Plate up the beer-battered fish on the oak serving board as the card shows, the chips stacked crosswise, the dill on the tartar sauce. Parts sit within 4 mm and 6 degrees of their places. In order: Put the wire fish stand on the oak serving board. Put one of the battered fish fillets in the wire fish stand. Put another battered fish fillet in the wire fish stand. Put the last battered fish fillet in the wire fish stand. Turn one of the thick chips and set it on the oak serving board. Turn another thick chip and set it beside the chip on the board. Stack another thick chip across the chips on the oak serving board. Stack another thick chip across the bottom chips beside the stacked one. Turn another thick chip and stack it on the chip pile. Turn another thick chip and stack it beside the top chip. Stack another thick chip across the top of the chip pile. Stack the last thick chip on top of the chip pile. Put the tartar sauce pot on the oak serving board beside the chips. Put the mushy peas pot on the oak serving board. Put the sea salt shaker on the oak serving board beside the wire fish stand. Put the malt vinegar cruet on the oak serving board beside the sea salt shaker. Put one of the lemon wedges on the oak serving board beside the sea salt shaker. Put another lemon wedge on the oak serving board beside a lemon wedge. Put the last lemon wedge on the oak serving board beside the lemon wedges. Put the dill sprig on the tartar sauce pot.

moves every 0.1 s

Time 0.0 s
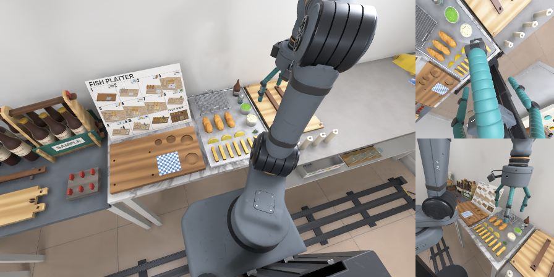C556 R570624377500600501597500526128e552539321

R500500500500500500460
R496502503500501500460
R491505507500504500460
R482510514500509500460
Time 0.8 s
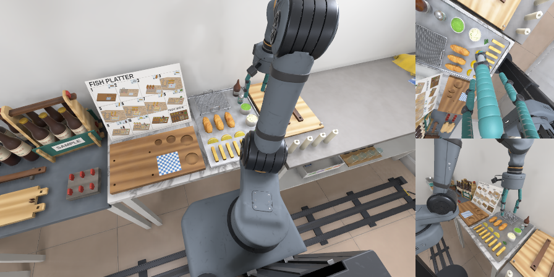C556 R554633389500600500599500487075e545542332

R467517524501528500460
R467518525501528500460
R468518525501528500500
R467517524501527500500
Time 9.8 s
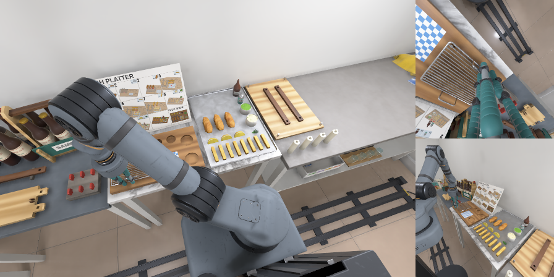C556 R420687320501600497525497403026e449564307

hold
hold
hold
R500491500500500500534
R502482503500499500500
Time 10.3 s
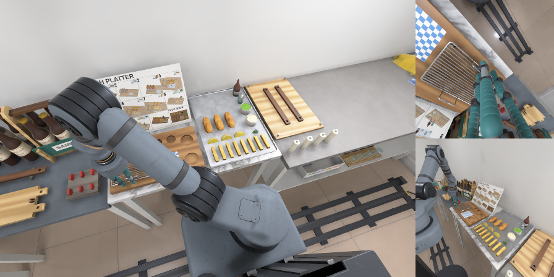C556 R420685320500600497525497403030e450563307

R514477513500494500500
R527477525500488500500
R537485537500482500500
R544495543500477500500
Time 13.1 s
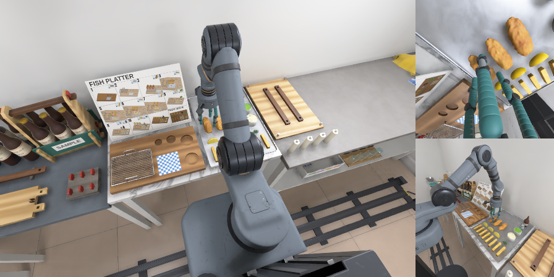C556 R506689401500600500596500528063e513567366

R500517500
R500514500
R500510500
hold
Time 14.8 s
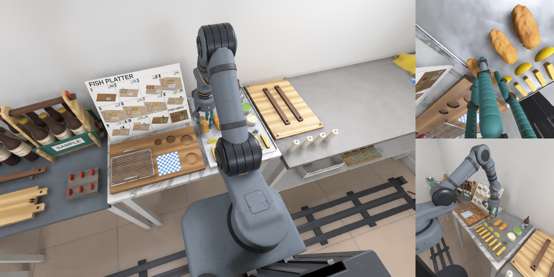C556 R500688396500600500596500527049e509567364

R456489464
R452493461
R452494460
R453494459
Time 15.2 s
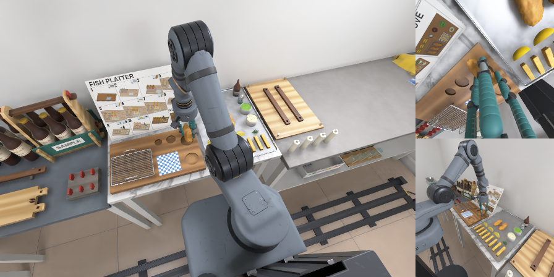C556 R479685379500600500596499528049e495561353

R453494460500500501500
R453494460
R453494460
R452494460
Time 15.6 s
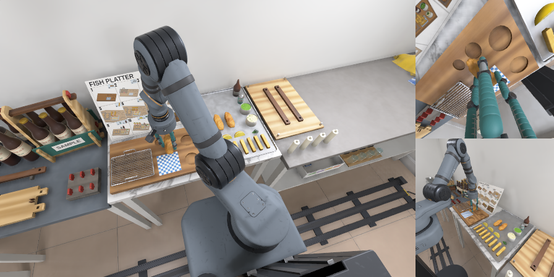C556 R458682362500600501596500527049e480558340

R453494461
R453494462499499501500
R459497466
R466501472
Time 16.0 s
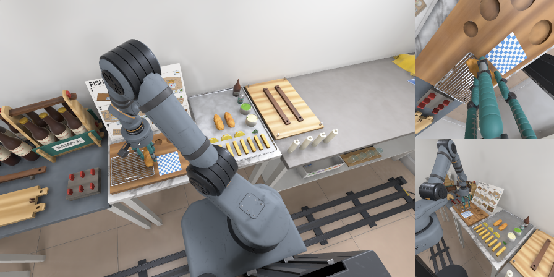C556 R438681346500600500596500528049e467558327

R480507484
R493510494
R499507500
hold
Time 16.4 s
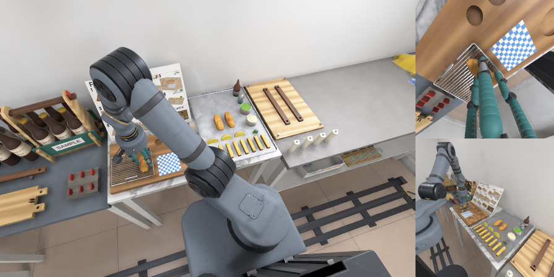C556 R435684343499600500596501528049e462560325

hold
hold
hold
R501502500500502500500
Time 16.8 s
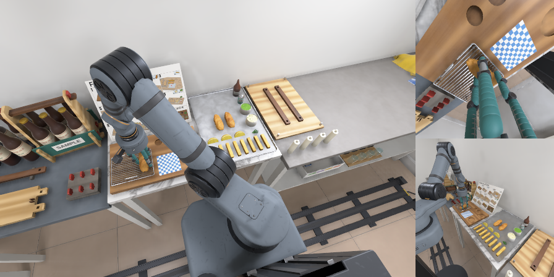C556 R435684343499600500596501528049e462560325

R501505500500504499500
R500506500
R500505500
R500503500
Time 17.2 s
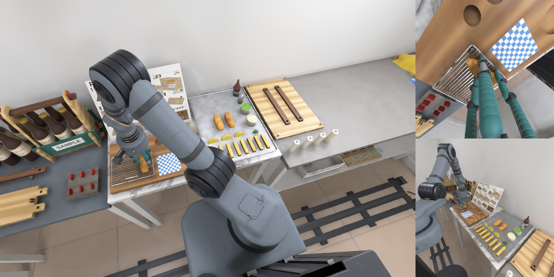C556 R435686343500600500597500525049e461562325

hold
hold
R500500500500500500514
hold
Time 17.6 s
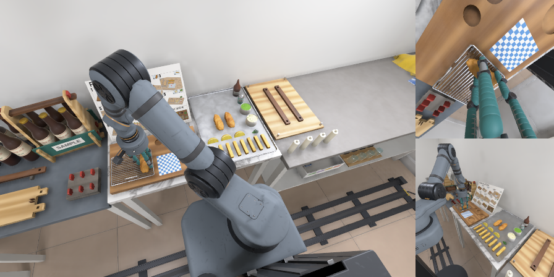C556 R435686343500600500597500525052e461562326

hold
hold
hold
hold
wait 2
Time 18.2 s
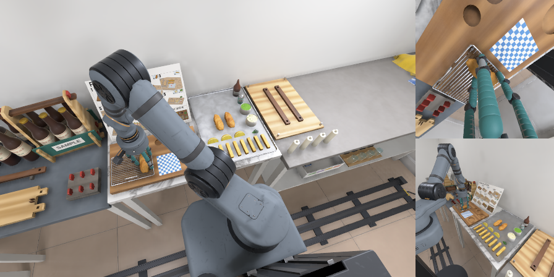C556 R435686343500600500597500525064e461562326

R500491500
R503481502
R518477512
R534479524
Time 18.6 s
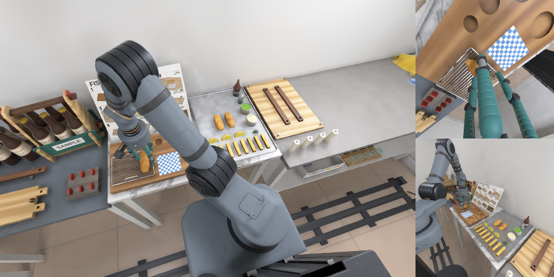C556 R440678347500600500597500525064e466557325

R545488534
R550497538
R552501538500499499500
R552501537
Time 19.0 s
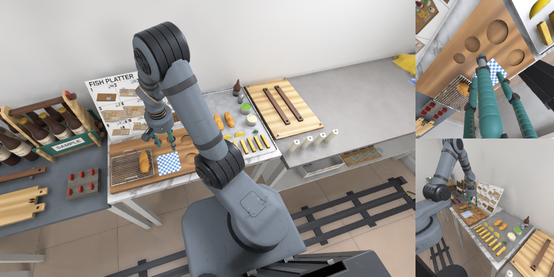C556 R462676362500600500597500526064e482554335

R552501538
R551501539500500500500
R551501538500499500500
R552501538
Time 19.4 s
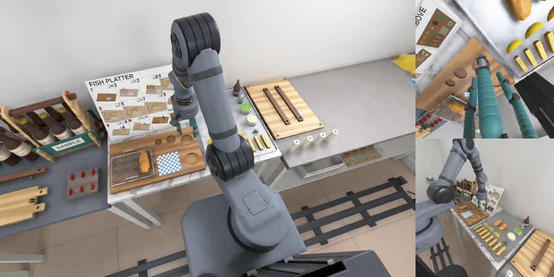C556 R482677377499600500596501527064e498554347

R551500538
R551500538
R552502538
R551504537500499499500
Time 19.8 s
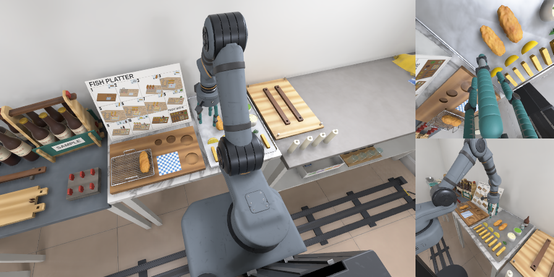C556 R508677396500600499596501527064e514558357

R544510533
R534516526
R519517515
R506514505
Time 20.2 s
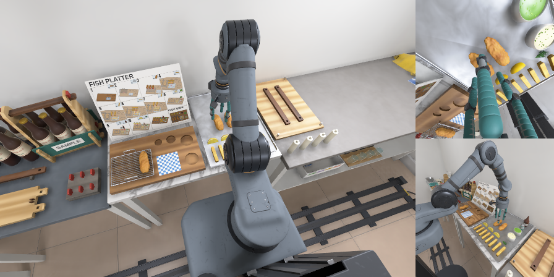C556 R521684405500600499596500528064e524565366

R499508500
R499502500
R500500500501500500500
hold
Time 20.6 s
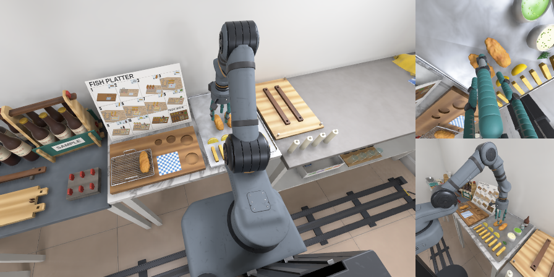C556 R521685405500600500596500528064e524566367

hold
hold
R499506500
R499513500
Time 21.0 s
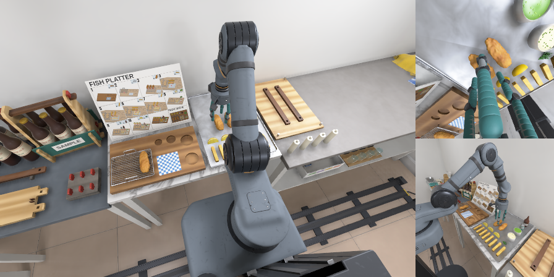C556 R521687405500600500596500528064e524567367

R499517500
R500517501
R500514500
R500510499
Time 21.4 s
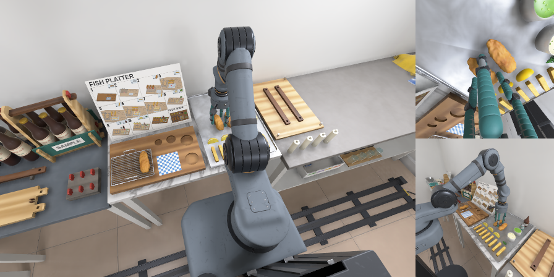C556 R521694405500600500596500528064e524571371

R500505500
hold
hold
hold
R500500499500500500482
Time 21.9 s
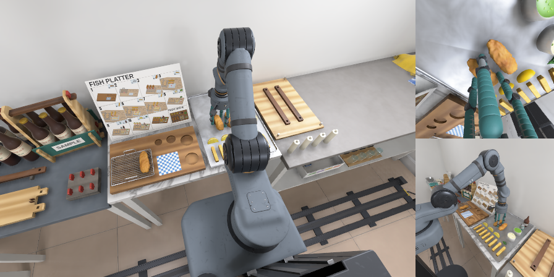C556 R521695405500600500596500528064e524572371

hold
R500500500
hold
hold
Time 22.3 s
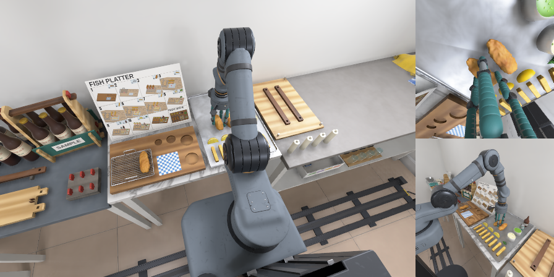C556 R521695405500600500596500528051e524572371

R500498500
R498491499500500500494
R493483495
R477481485
